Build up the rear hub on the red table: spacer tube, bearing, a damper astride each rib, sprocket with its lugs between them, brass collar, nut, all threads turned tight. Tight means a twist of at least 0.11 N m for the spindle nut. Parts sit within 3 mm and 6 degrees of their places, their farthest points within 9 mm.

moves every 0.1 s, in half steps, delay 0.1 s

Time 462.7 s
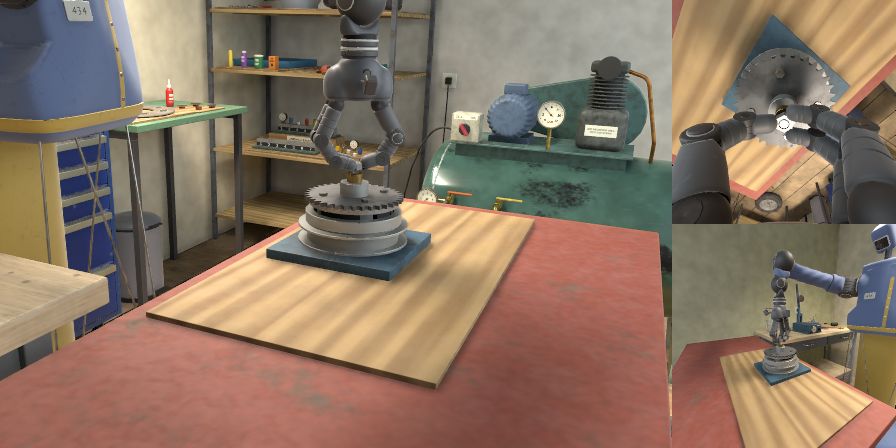C517 R511557516500600500400500493009t500480658i515511660m485513659e423440459

R498500505500602500500
R497500503500602500500e502526493
R498500505500600500500
R498500505500600500500
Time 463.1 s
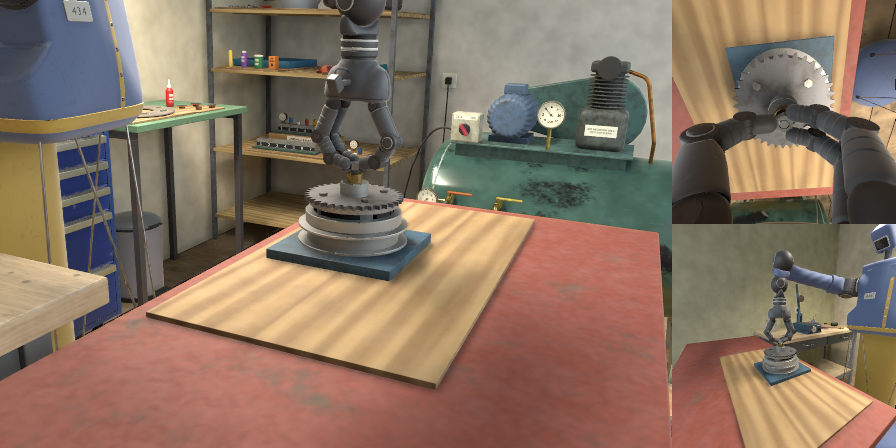C517 R511557516500600500422500562009t500480658i515511660m485513659e423444457

R498500505500600500500e502522495
R498500505499600498500
R498500505499600498500
R497500503500596500500
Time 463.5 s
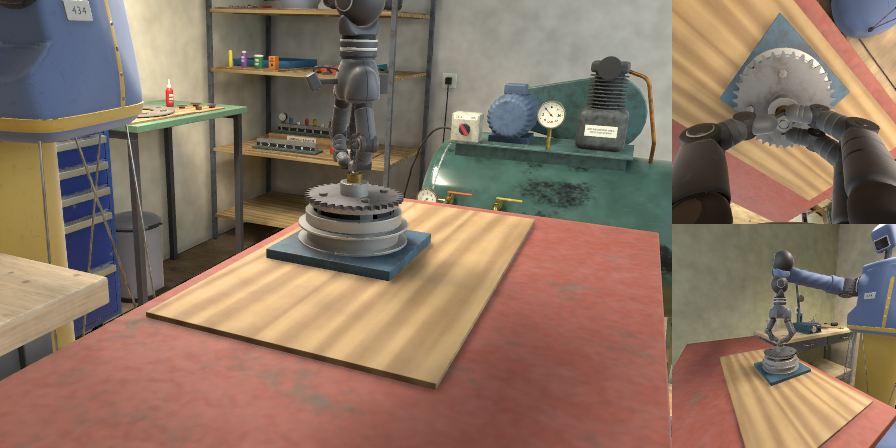C517 R511557516501600500484500599009t500480658i515511660m485513659e423448456

R497500503500592500500e503500503
R497498503500592500500e503482508
R498498505500592500500
R498498505500594500500e504516499
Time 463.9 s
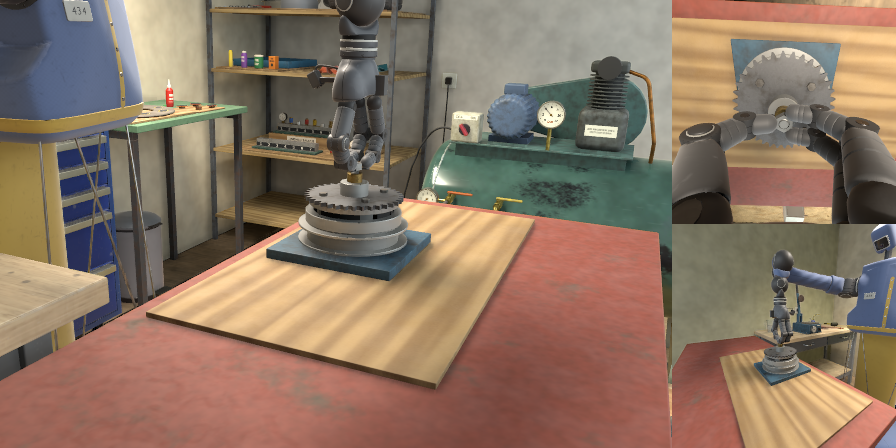C517 R511557516500600500551500586010t500480658i515511660m485513659e423448456

R497500503500596500500
R499500503500598500500e503502501
R499498503500596500500e501490504
R497498503500592500500e501496502
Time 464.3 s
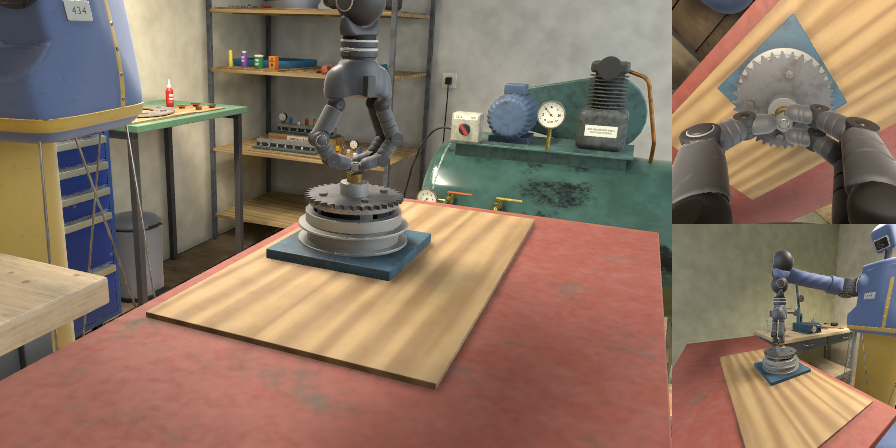C517 R511557516500600500595500532010t500480658i515511660m485513659e423450456

R499498503500594500500
R499498503500596500500e503522497
R499498503499584498500e500500500
R499498503499562498500e501472508
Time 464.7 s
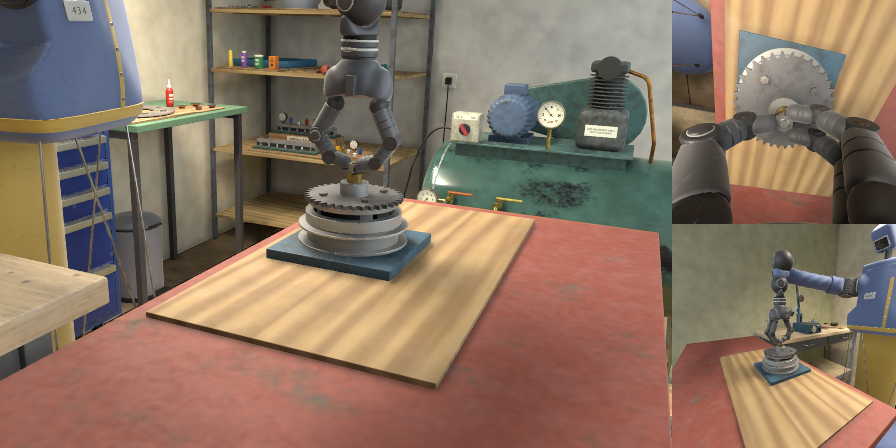C517 R511557516500600500593500464009t500481658i515511660m485513659e423450456

R497498503500536500500e504472511
hold
hold
Rt500504499m500495498e501496502
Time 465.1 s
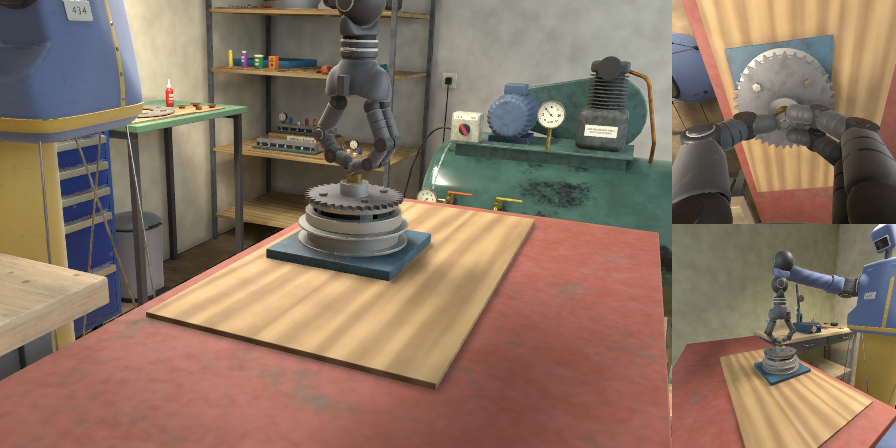C517 R511557516500600500583500444010t500481658i515512660m485514659e423445457

Rt500502499i500498499m500498499e502486506
R499498503500494500500t500499500i500501500m500501500e503482508
R499498503500486500500t500498500i500502500m500502500e503484508
R499498503500468500500t500497500i500503500m500504500
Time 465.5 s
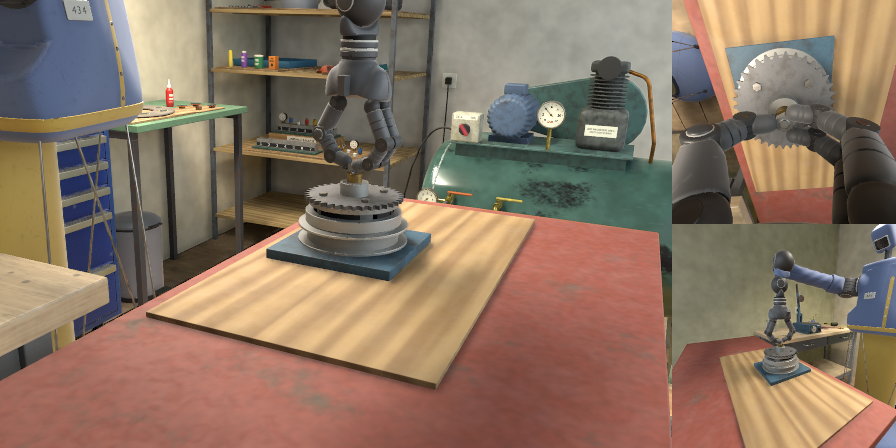C517 R511557516500600500584500446011t500480659i515512660m485514659e423442458

R499498503500448500500t500496500i500504500m500505500
R499498503500426500500t500495500i500510500m500507501e503484509
R499496503500410500500t500499500i500508500m500506501
R499494503500404500500
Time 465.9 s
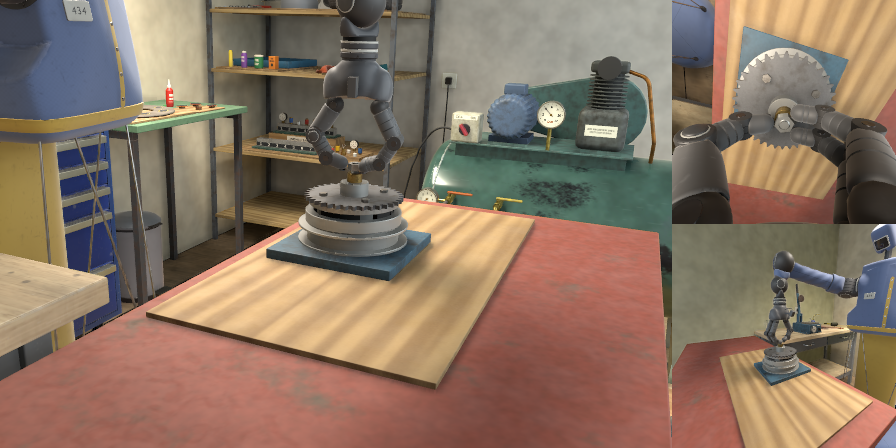C517 R511557516500600500599500487022t500475659i515519660m485520660e424439459

R497496503500404500500m500501500e504480511
R499498503499406498500
R499496503499410498500e501494504
R496498501498412501500
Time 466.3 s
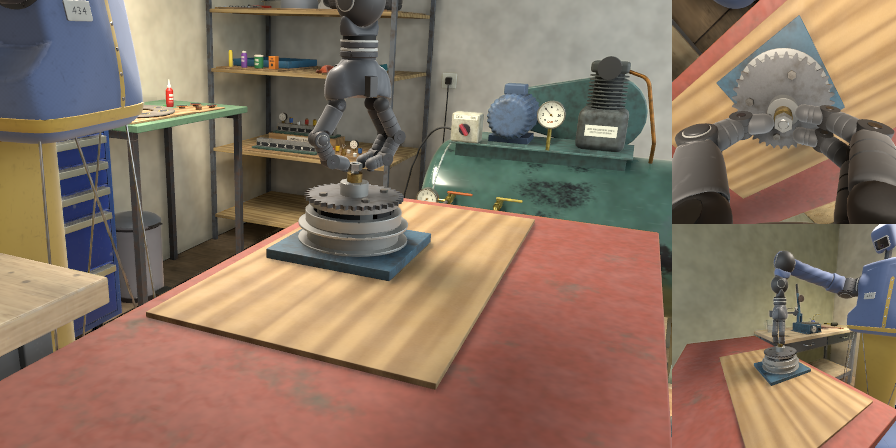C517 R511557516500600500584500555024t500476659i515523660m485522660e423433461

R498496501498408501500
R499496503500404500500e504482511
R499496504500402500500
R497496503500402500500
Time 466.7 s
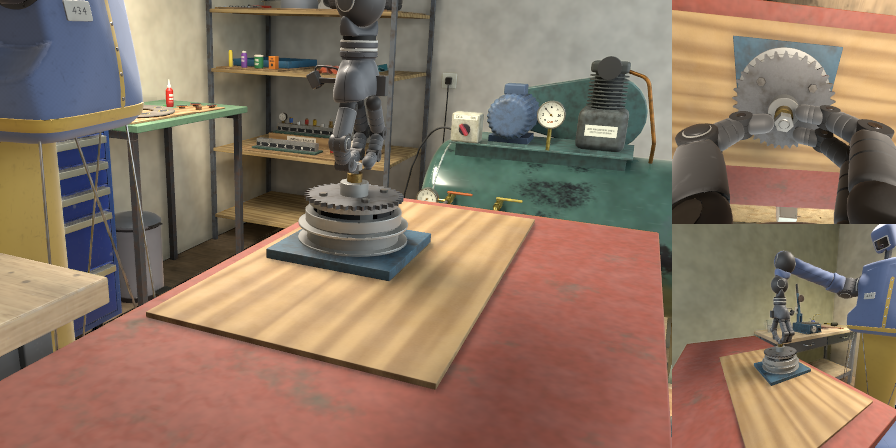C517 R511557516500600500530500595024t500476659i515523660m485522660e424431463

R499496503500402500500e503478514
R498496501500402500500
R499496503500402500500e505474520
R499498503500402500500
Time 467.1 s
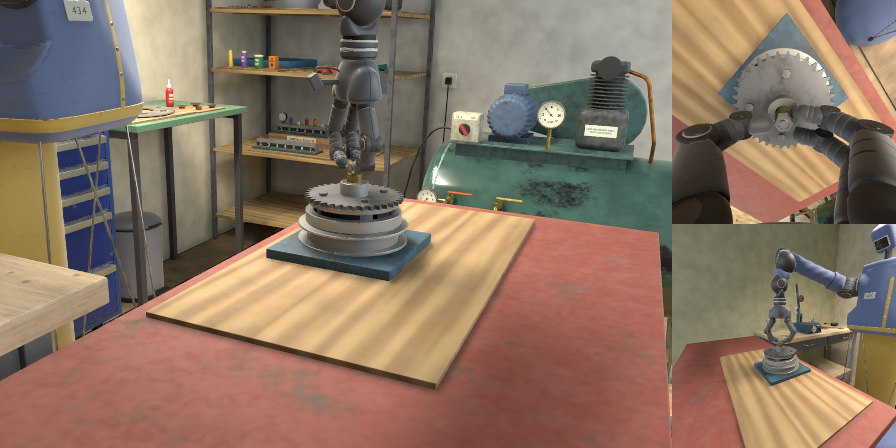C517 R510557516500600500458500591024t500476659i515523660m485522660e424425466

R499496503497402499500
R499496503499400498500e505474520
R499496503500398500500
R499496503500396500500
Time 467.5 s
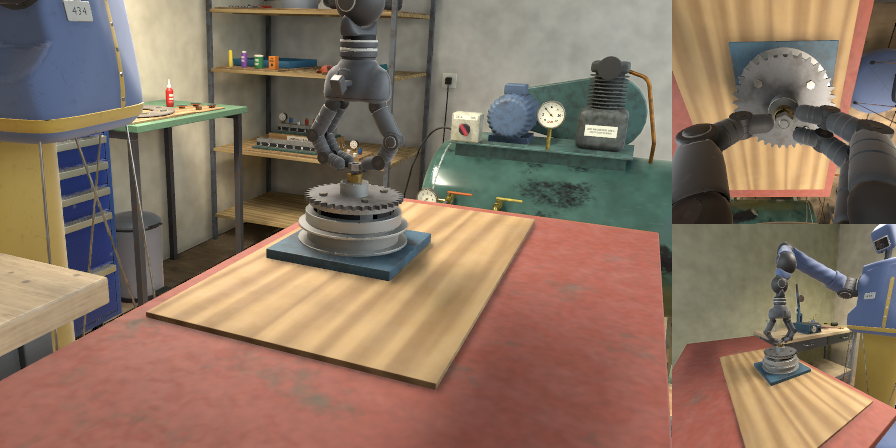C517 R511557516500600500408500539024t500476659i515523660m485522660e424419470

R499496503500398500500e507474525
R498496501500398500500
R499496503499398498500
R499496503499398498500e508474529
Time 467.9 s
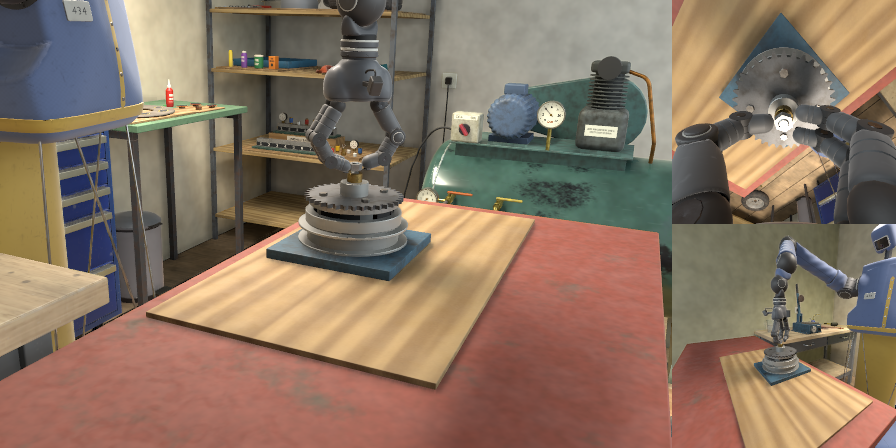C517 R511557516500600500407500464024t500476659i515523660m485522660e425412476

R499496503498398501500
R499496504498398501500
R499498503500400500500e505496509
R498498501500412500500e500520481
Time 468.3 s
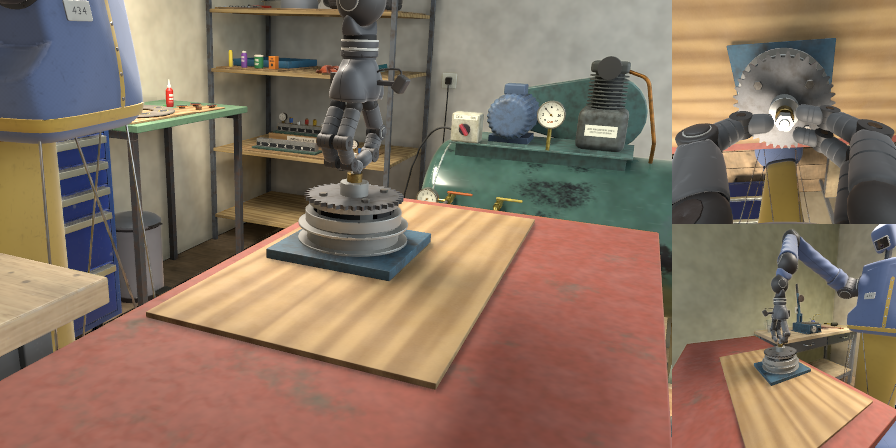C517 R511557516500600499457499410024t500476659i515523660m485522660e426405482

R498498501500428500500e497542461
R498498501500452500500e497544463
R497498503500476500500e499534475
hold
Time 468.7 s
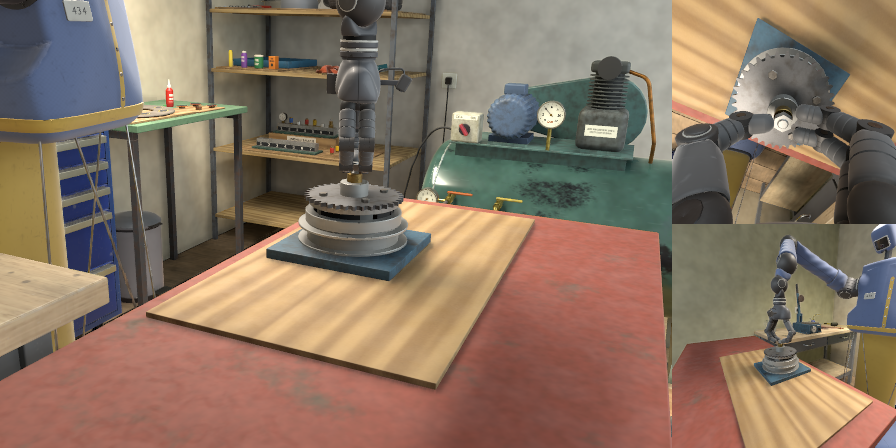C517 R511557515500600500501500400024t500476659i515523660m485522660e425410477

hold
hold
hold
hold
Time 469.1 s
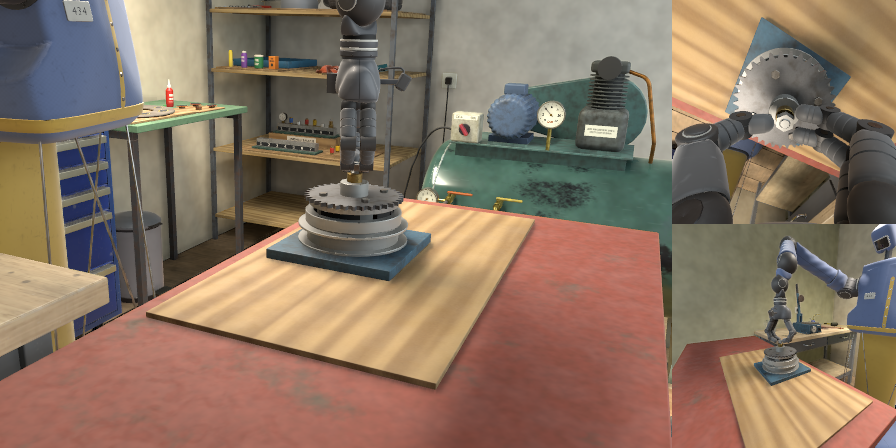C517 R511557516500600500503500400024t500476659i515523660m485522660e425412476

hold
R499496504500506500500t500505500i500495500m500495500e503516490
R499496504500512500500e503526484
R499496504500510500500t500505500i500495500m500495500
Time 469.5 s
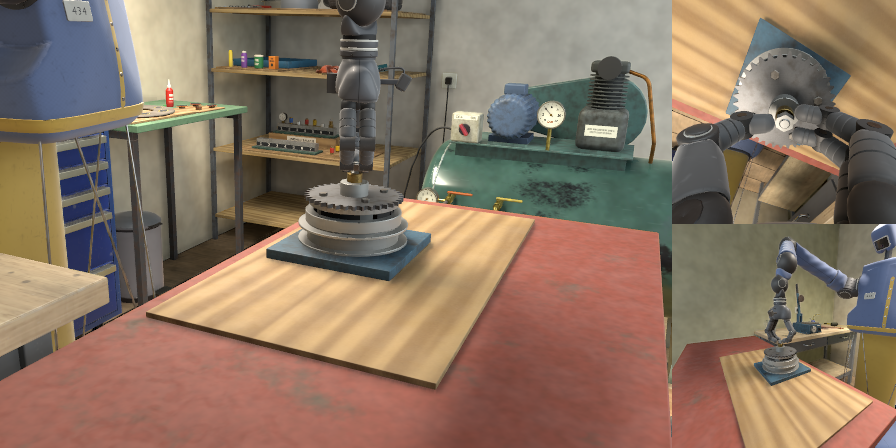C517 R511557516500600500501500400022t500477659i515522660m485521660e425413475

R499496503500508500500t500499500i500495500m500495500
R499496503500524500500i500495500m500495500
R499498503500550500500i500495500m500495500
R501498502500576500500i500495500m500499500
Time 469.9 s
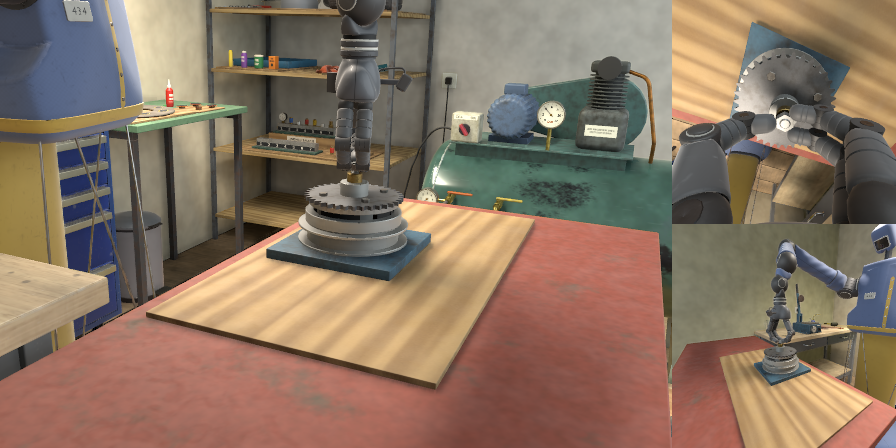C517 R511557516500600500484500401013t500479659i515515661m485515660e425415473

R499498503500592500500i500494500
R499498504500600500500i500494500m500501500e504534482
R499498504500602500500t500502500i500499499m500499500
R499498504500602500500t500504499i500498498m500497499
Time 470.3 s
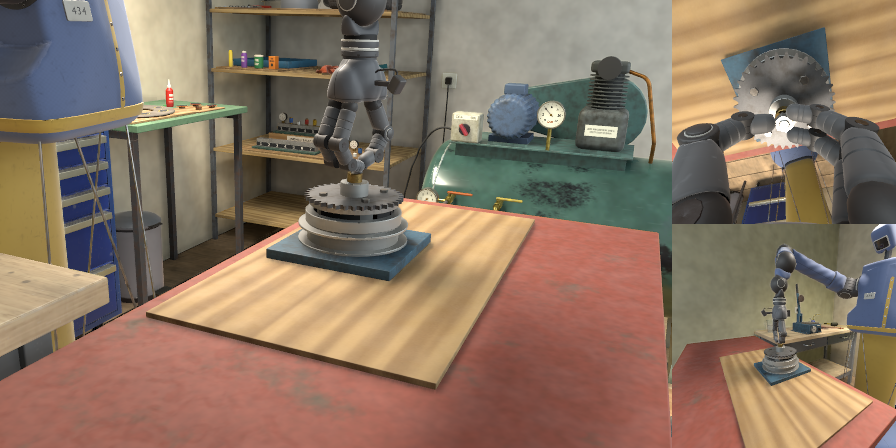C517 R511557516500600500426500433013t500478659i515512661m485515660e424421469

R499498504500602500500t500506498i500497497m500495498e503534484
R499498503498602501500t500506497i500495497m500494497
R499498504498602501500
R499498503500602500500m500493497e502532487
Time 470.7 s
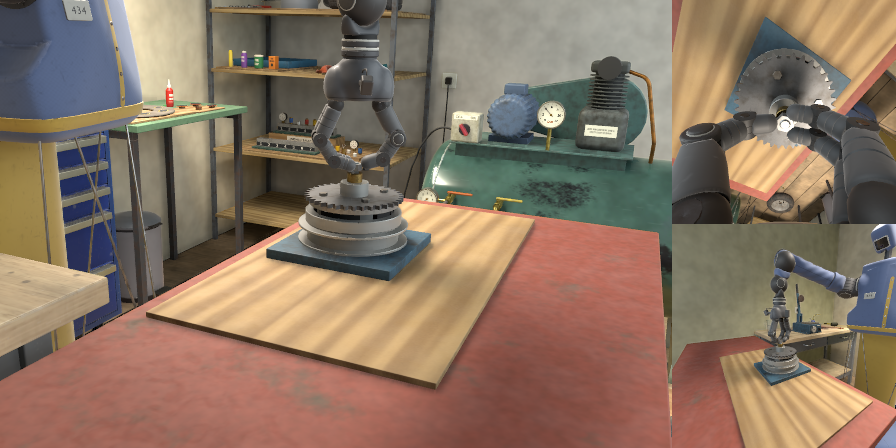C517 R511557515500600500400500493011t500481659i515512661m485515661e424427465

R499498503499598498500i500494497
R499498503499598498500m500494497
R501498502500598500500e503530490
R501498502500596500500
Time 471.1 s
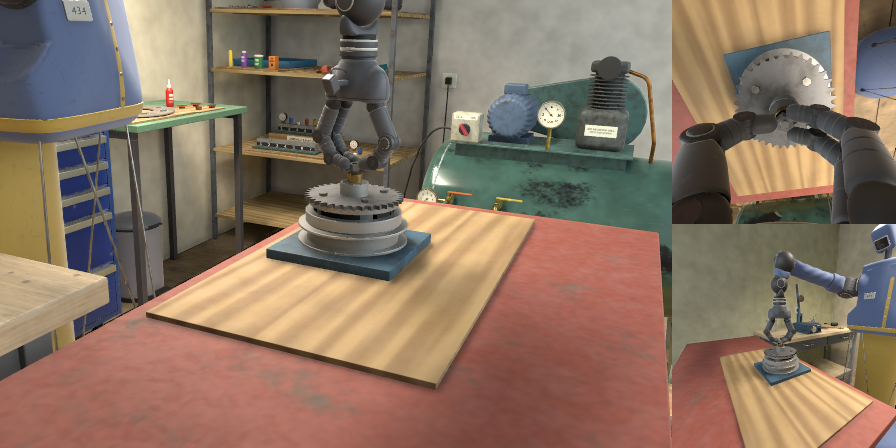C517 R511557515500600500428500569010t500481658i515512660m485515661e423433461

R501498502500596500500
R501498502500598500500e504526492
R499498503500598500500
R499496503500598500500
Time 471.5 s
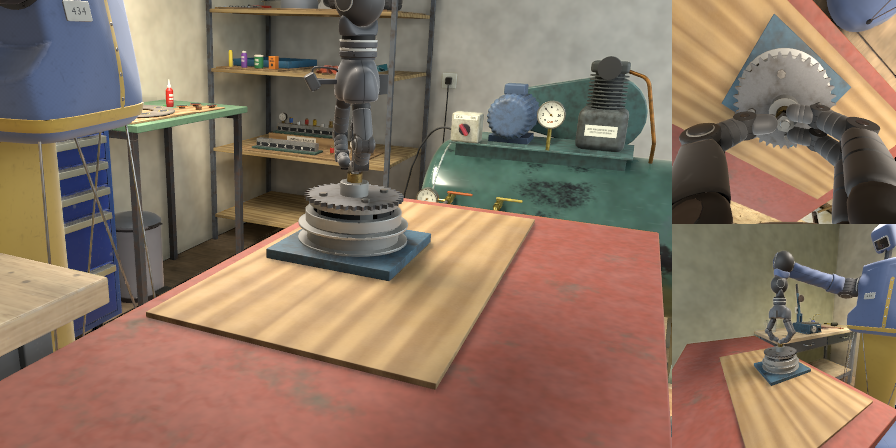C517 R511557515500600500491500600010t500481658i515512660m485515661e423439459

R500496500500598500500e502522495
R499498503500598500500t500505498i500495498m500493496
R499496503500598500500
R498496501501598502500e502522495
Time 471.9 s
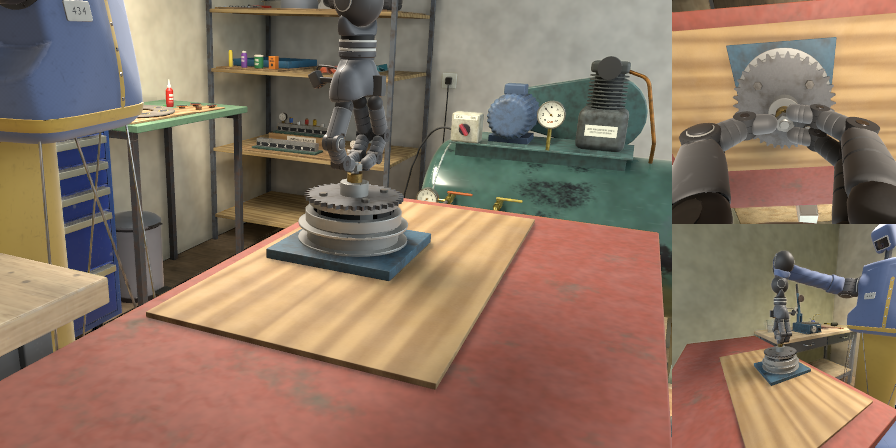C517 R510557516501600500560500580010t500481658i515512660m485515661e423443457

R498498501500596500500
R499498503500596500500
R499496503500598500500e503522497
R498498501500598500500
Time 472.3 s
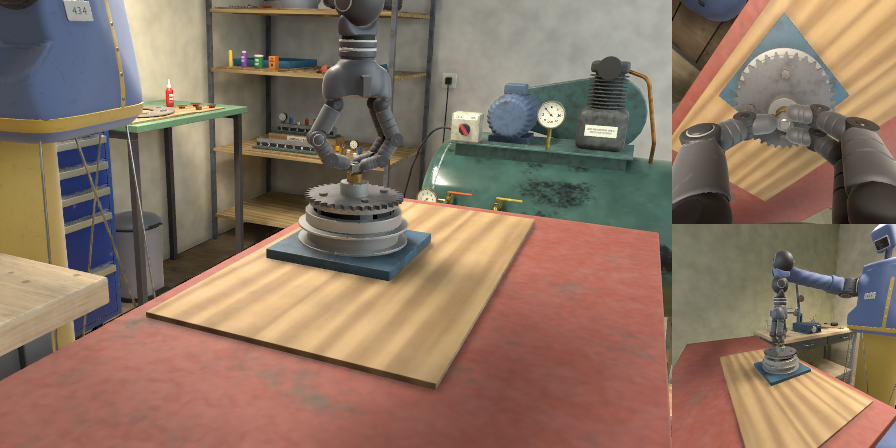C517 R511557516500600500598500521010t500481659i515512661m485514660e423448456

R497498503500594500500e504516499
R497496503500578500500e501488504
R496496501500556500500e501466510
R496496501500530500500
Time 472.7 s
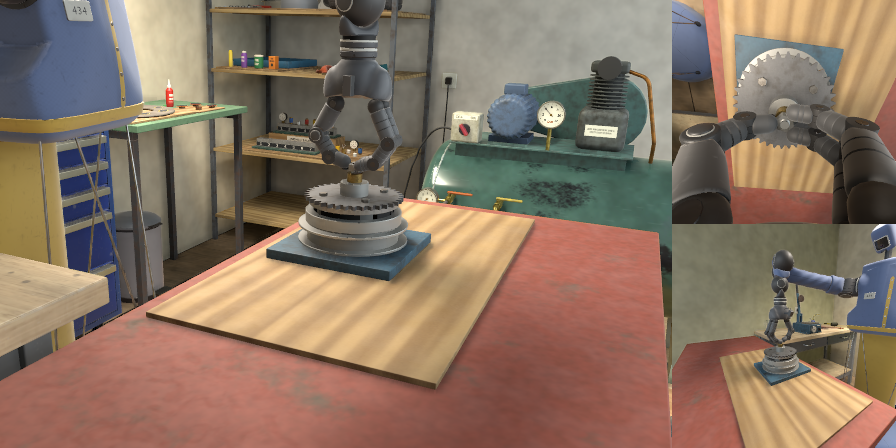C517 R511557516500600500593500464010t500481659i515512661m485514660e423448456

hold
hold
Rt500504498i500496498m500495497e499490503
R496496501500496500500t500501499i500499499m500498499e500480506
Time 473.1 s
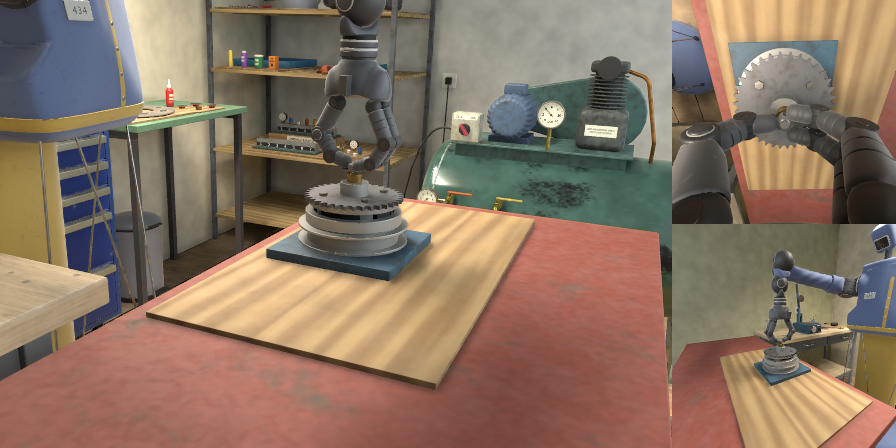C517 R511557516500600500588500452010t500481659i515512661m485514660e423445457

R496496501500494500500t500499500i500501500m500501500e501478508
R496496501500488500500t500498500i500502500m500503500e500482506
R496498501500466500500t500497500i500503500m500504500
R498498501500442500500t500495500i500504500m500505500e499486504
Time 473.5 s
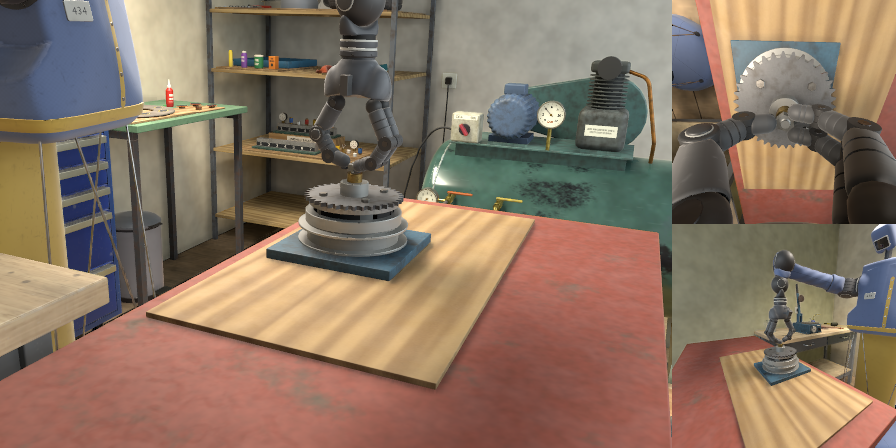C517 R510557516500600500591500458014t500479659i515514661m485516660e423440459

R497496499500420500500t500497500i500509499m500506500
R498496501500408500500t500499500i500510499m500504500e501480508
R499498503500404500500i500507499
R499496503500408500500i500501500
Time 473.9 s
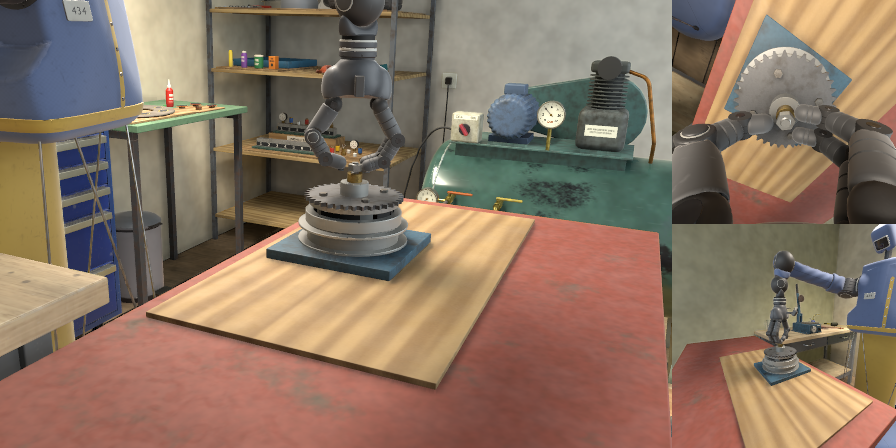C517 R510557515500600500600500508024t500476659i515521660m485521660e423436460

R499496503500410500500
R500496500500406500500i500498500
R500496500500404500500
R501498502500404500500
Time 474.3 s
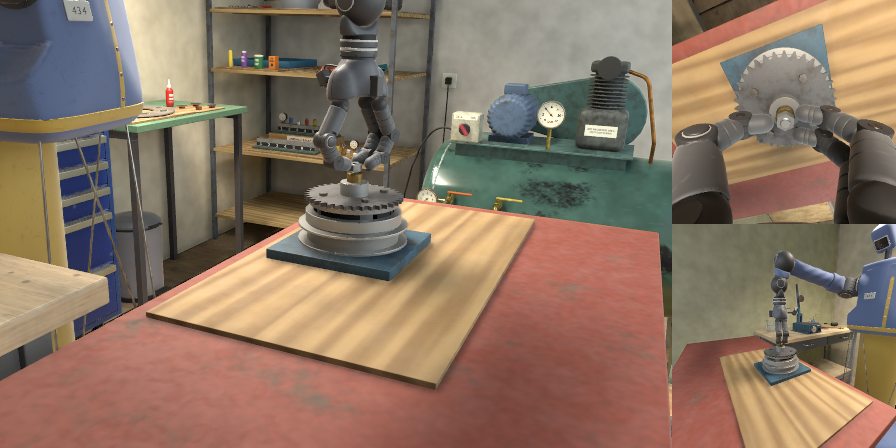C517 R511557515500600500565500576024t500476659i515523660m485522660e423433462

R499496503500402500500e505480513
R499496503497402499500
R501496504499402498500e506476517
R501498502500402500500
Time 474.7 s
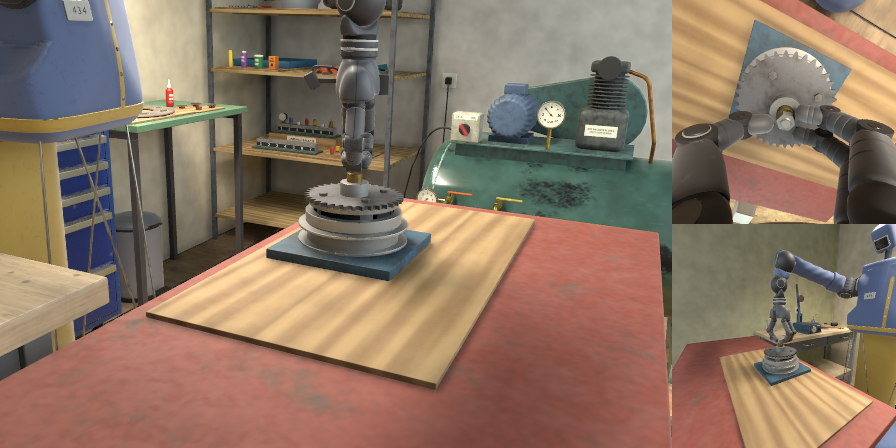C517 R511557515500600500498500600024t500476659i515522660m485522660e424428464

R501496502500400500500
R499496504500400500500e505476520
R499496504498398501500
R499496504498398501500e506472521
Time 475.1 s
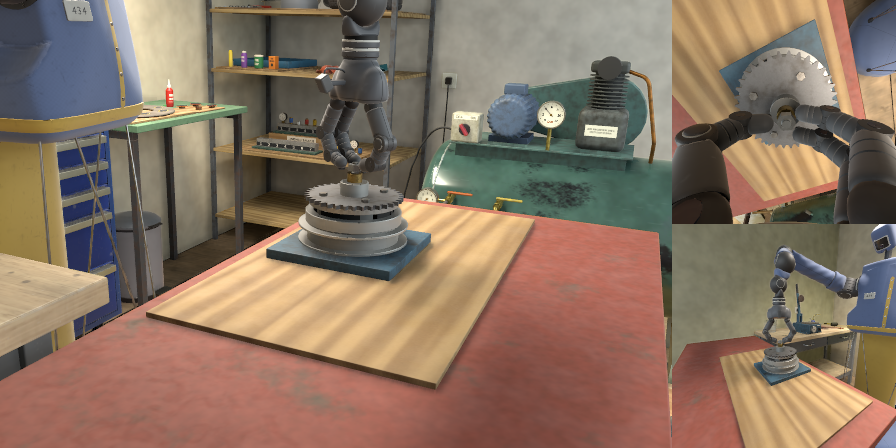C517 R511557515500600500431500573024t500476659i515522660m485522660e424422468

R499496504500398500500
R498496505500398500500e506474523
R497498503500398500500
R499496503500398500500e505472526
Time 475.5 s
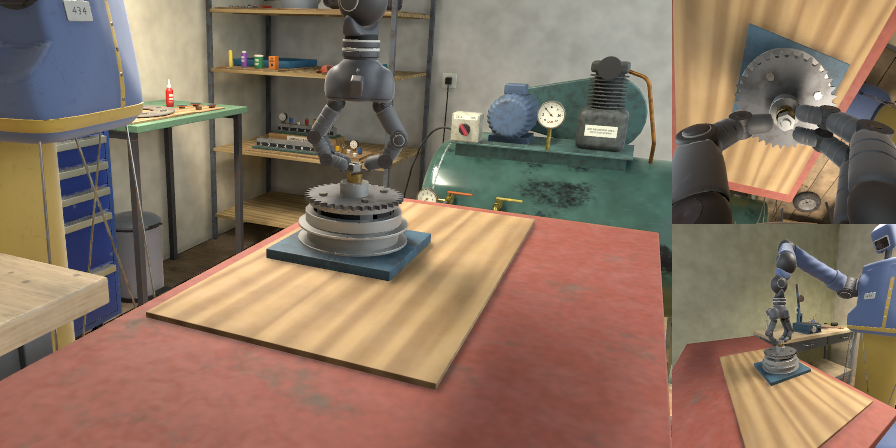C517 R511557516500600500400500505024t500476659i515522660m485522660e425416473

R499496504500398500500
R499494504499398498500e506470530
R498496505500398500500
R497496503500400500500
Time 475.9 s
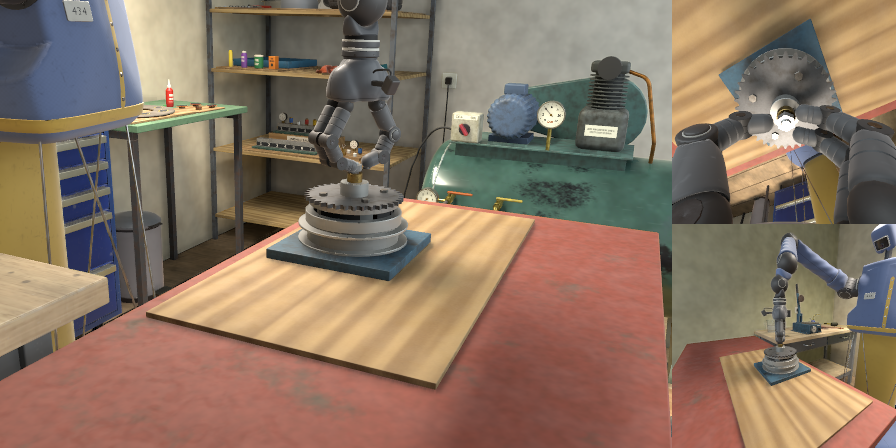C517 R511557516500600500424500435024t500476659i515522660m485522660e426409479

R496498501500402500500e504492511
R496496501500404500500e502504499
R497496503500404500500e502508495
R497498503500410500500e500520483
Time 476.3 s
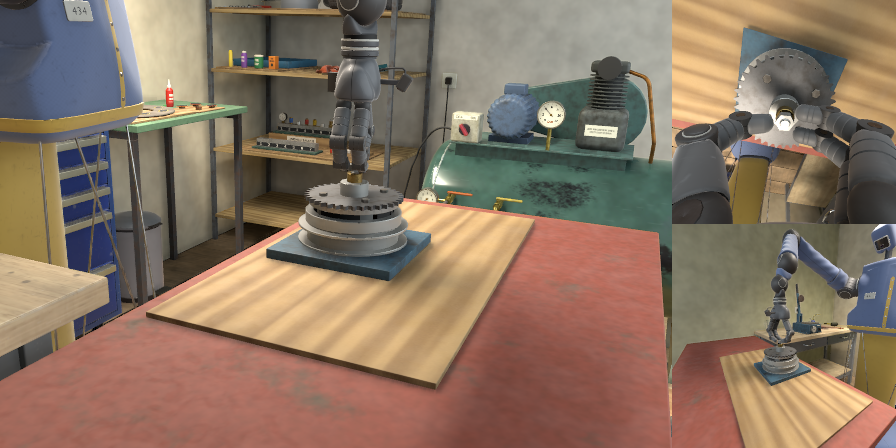C517 R511557516500600500478500403024t500476659i515522660m485522660e426405483

R497498503500420500500e498538465
R496498501500446500500e497542463
R498498501500474500500e499532475
hold
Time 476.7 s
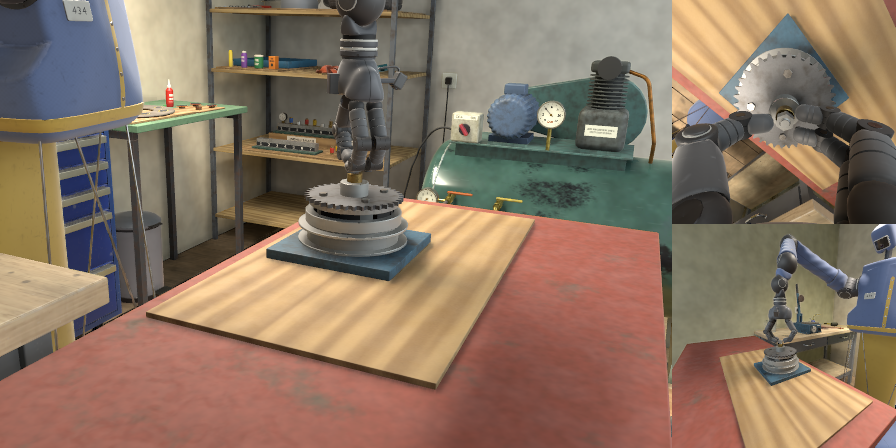C517 R511557516500600500535500406024t500476659i515522660m485522660e425410477

hold
R498498505498514501500t500502500i500498500m500498500e503524484
R498500505500524500500t500505500i500495500m500494500
R499500503500520500500i500495500
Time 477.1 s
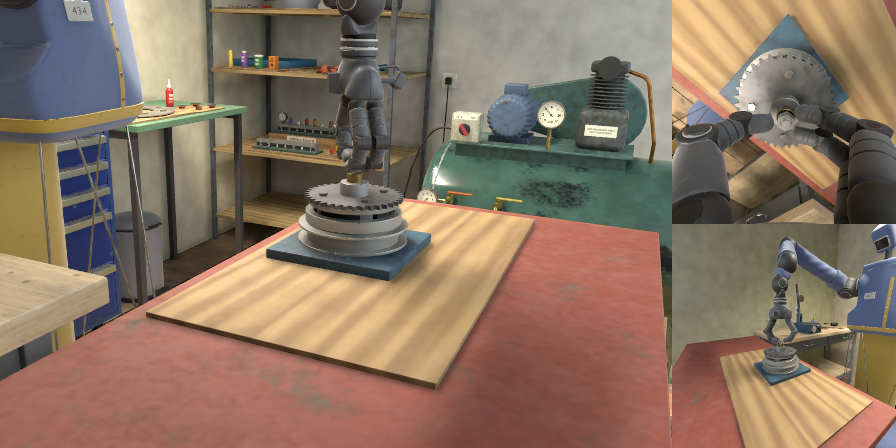C517 R511557517500600500531500405022t500477659i515522660m485521660e425413475

R499496503500514500500t500504500i500495500m500494500
R499496504500530500500t500503500i500495500m500494500
R499498504500556500500t500498500i500495500m500494500
R499498503500580500500t500499499i500499499m500499499
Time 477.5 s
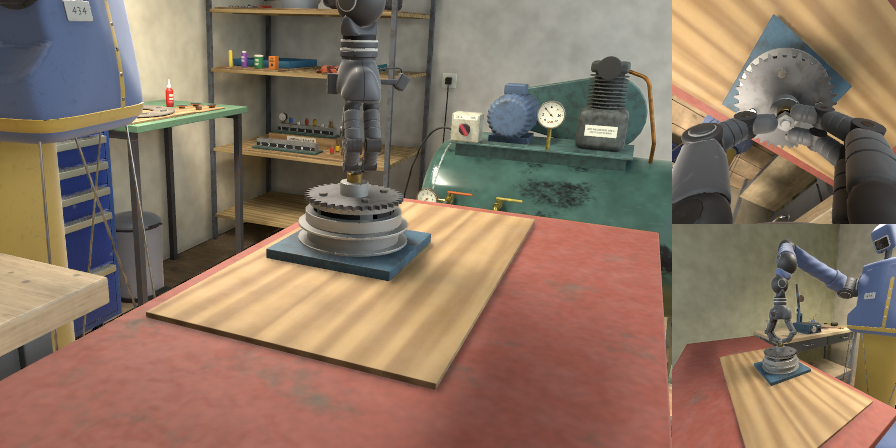C517 R511557516500600500511500401012t500481659i515516661m485515661e425415473

R501498502500594500500t500501499i500499499m500498498
R501498504500602500500t500504498i500498498m500497497e505534483
R499498504498602501500t500505498i500497498
R499496503498602501500m500496498
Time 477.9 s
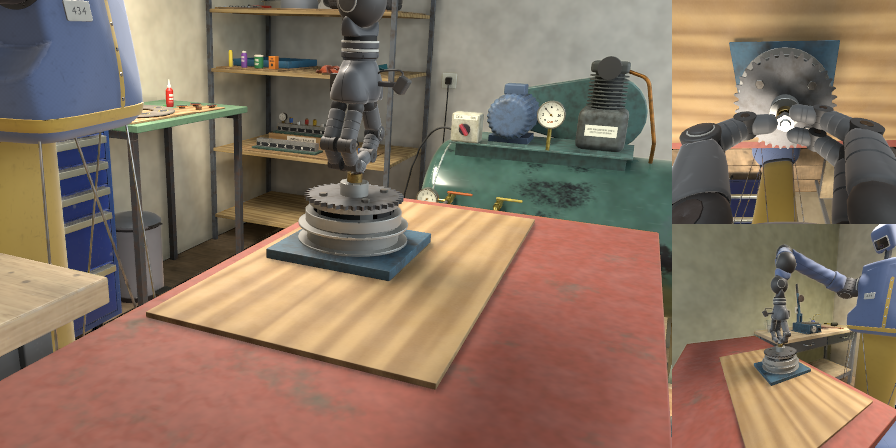C517 R511557516500600500444500417011t500481658i515515660m485515660e425422468

R499498503499602498500i500496499m500494498
R499496503499602498500e500534483
R498496501500602500500t500504499
R499498503500602500500i500496498e502530489
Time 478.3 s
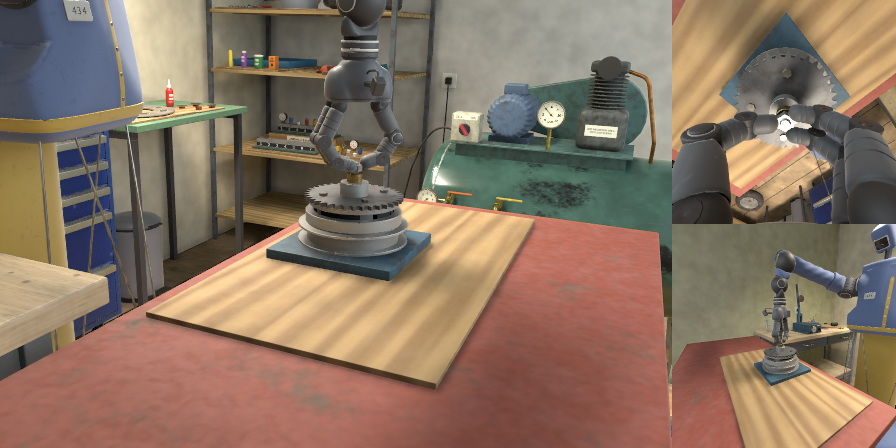C517 R511557516500600500402500478010t500482658i515515660m485514661e424428464

R499498503500600500500t500505498
R499498503500598500500
R499498503500598500500e502528489
R498498501500598500500
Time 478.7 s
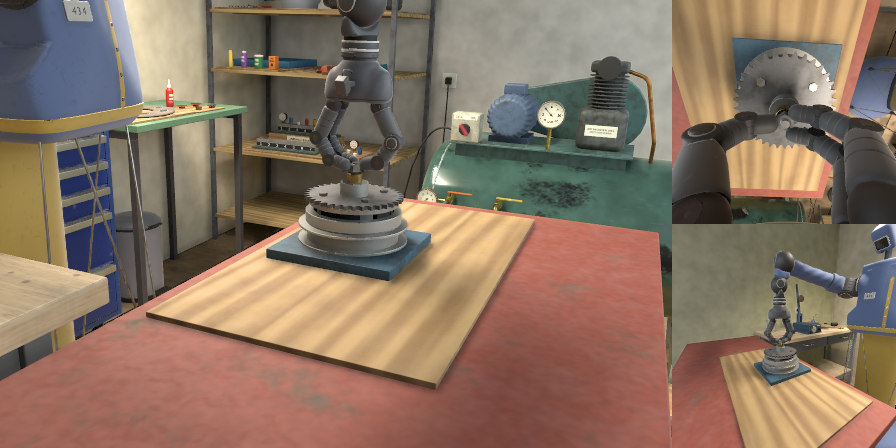C517 R511557516500600500413500550010t500482658i515514660m485513661e424434461

R496498501500598500500
R497498503500598500500e501528491
R497498503498598501500
R497496503498596501500
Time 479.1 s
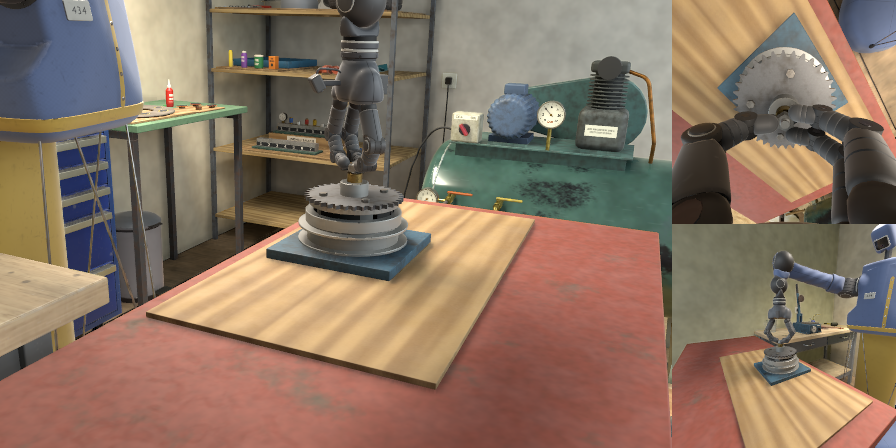C517 R511557515500600500468500595010t500482658i515514660m485513661e423439459

R497496503500598500500e499524492
R497498503500598500500
R495498504500598500500e502522495
R495498504500596500500
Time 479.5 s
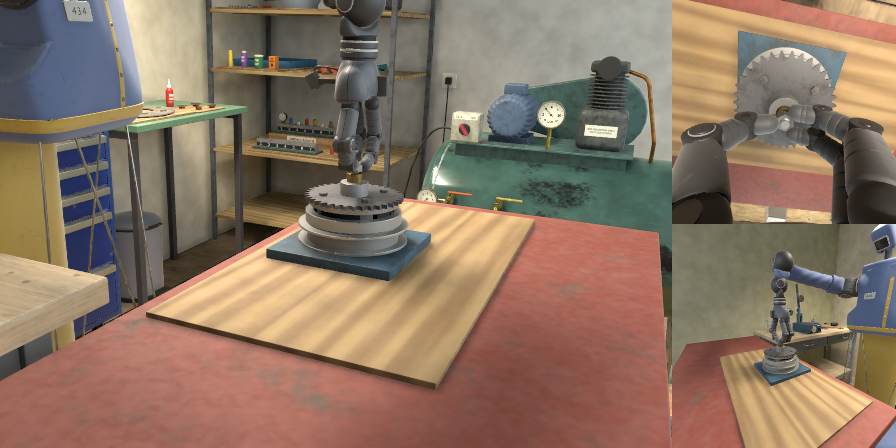C517 R511557515500600500539500592010t500482658i515514660m485513661e423444458

R495496504500598500500
R496496506500598500500e500522494
R496498506500598500500
R496498506500596500500
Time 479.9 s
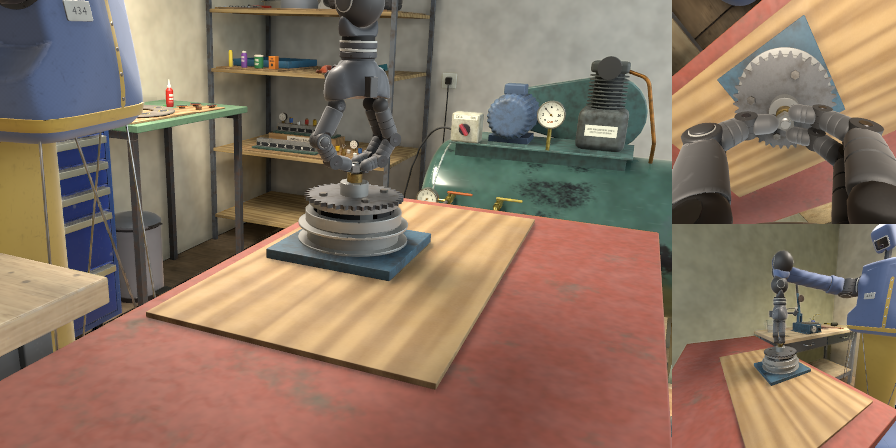C517 R510557516500600500590500543010t500482658i515514660m485514661e423448456

R498496505500598500500e504518499
R498498505500596500500
R498496507500584500500e501488504
R498496505500566500500e503456514
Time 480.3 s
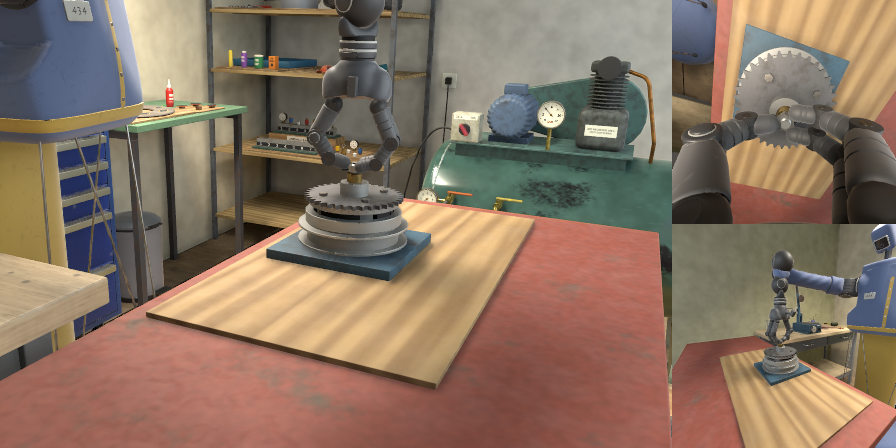C517 R510557516500600500597500474010t500482658i515515660m485514661e423451455

R498496505500540500500e503460514
R498496505500516500500
hold
hold
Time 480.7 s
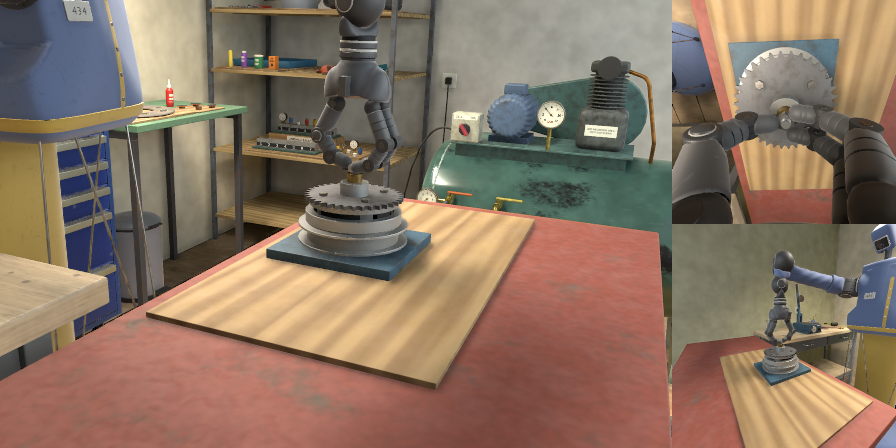C517 R510557516500600500587500451010t500482658i515515660m485514661e423444458

Rt500502499i500497499m500496498e501494502
Rt500501500i500499500m500499500e499484504
R499496504500494500500t500499500i500501500m500501500e500482506
R499496503500486500500t500497500i500503500m500503500e500484506
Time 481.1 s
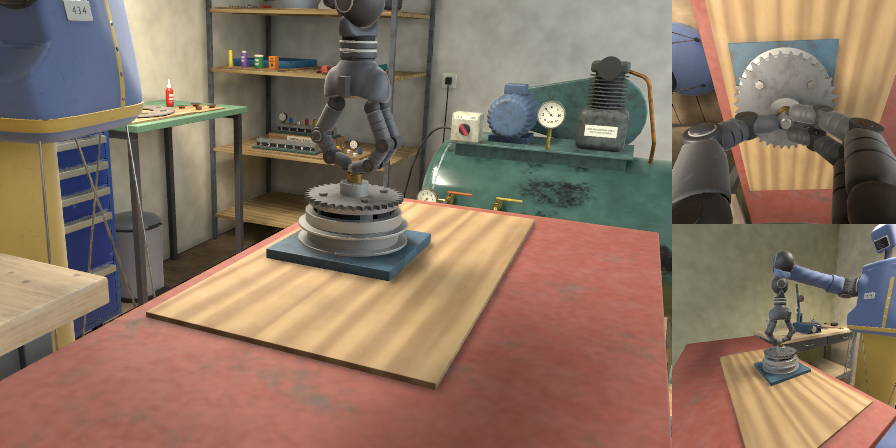C517 R510557516500600500587500451011t500482659i515515661m485515661e423442458

R499498503499468498500t500496500i500504500m500504500
R499496503499448498500t500494500i500506500m500508500e502488506
R498496501500424500500t500497500m500508499
R499496503500408500500e503482509
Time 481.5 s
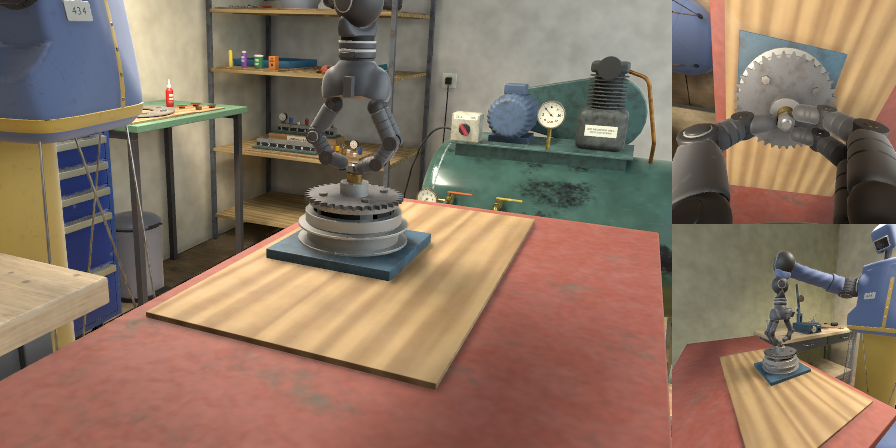C517 R510557516500600500598500478021t500477659i515520661m485520661e423438459

R498498501500406500500i500501499m500502499
R500496500500410500500m500499500
R498496501498410501500
R498496501498406501500
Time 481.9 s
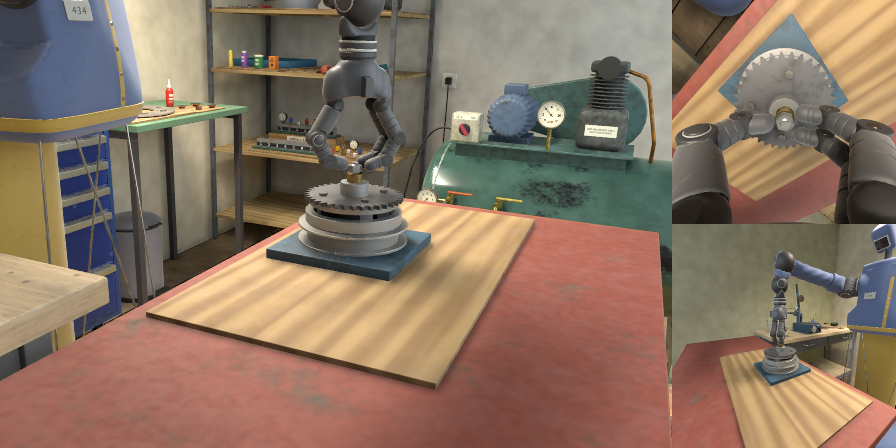C517 R510557516500600500593500537024t500477658i515522660m485524660e423434461

R501496502500402500500
R501498502500402500500
R501496502500400500500e505482513
R499496503500400500500
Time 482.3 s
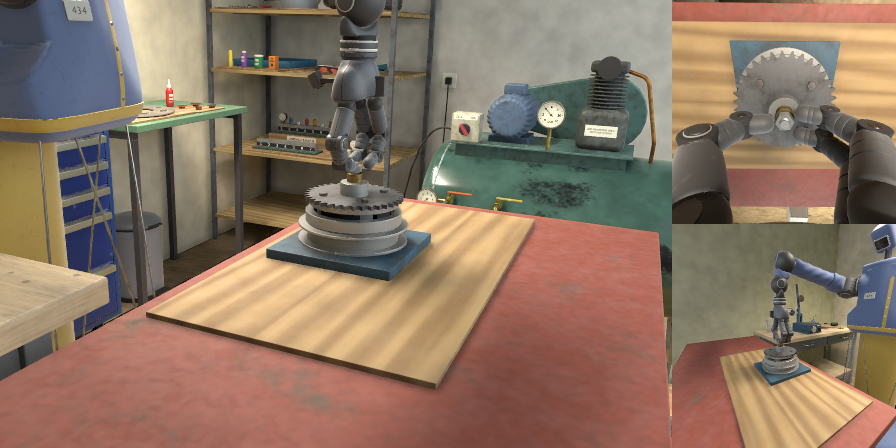C517 R511557516500600500537500593023t500477659i515522660m485522660e423431463

R501496502500400500500e504474518
R501496502500402500500
R499496503500402500500e507474519
R499496504499400498500
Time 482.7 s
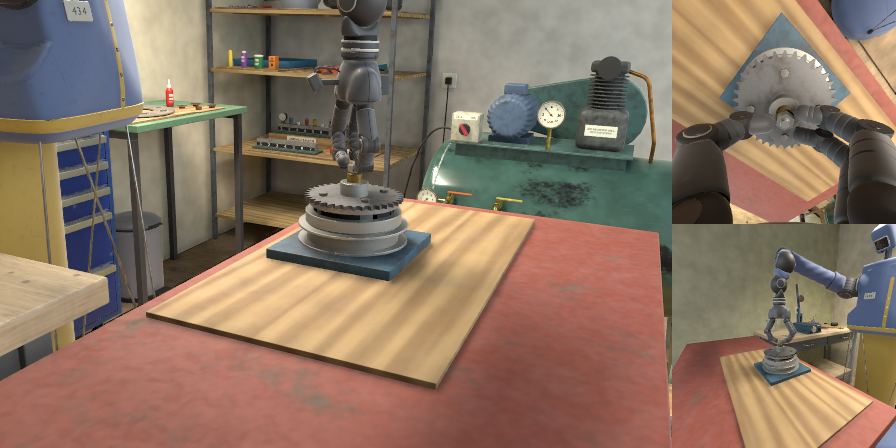C517 R511557516500600500465499594023t500477659i515522660m485522660e424425466

R499496504499400498500
R499498503498400501500e508476523
R499496503498400501500
R500496506500400500500e508474527
